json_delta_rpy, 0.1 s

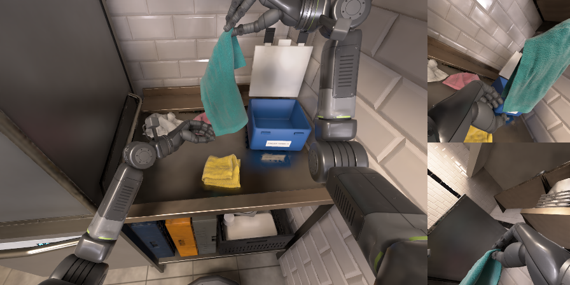R 531 -94 1358, 21 79 -57, 15 55 82, 0, tips 15 40 125, 22 53 126, 3 51 126, -12 47 121, -27 49 109. L 503 -42 1067, -5 -97 -26, -100 5 0, 20, tips 15 -30 124, 21 -65 125, 4 -65 125, -12 -67 122, -28 -69 110. Base. Head -6 46. Camera 74 -8 1475, 69 -7 -72, -10 -100 0

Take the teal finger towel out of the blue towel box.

{"right": {"position": {"x": 0.0, "y": -0.3, "z": 0.0}}, "left": {"position": {"x": -0.2, "y": -5.1, "z": 1.2}, "grip": 0.25}}
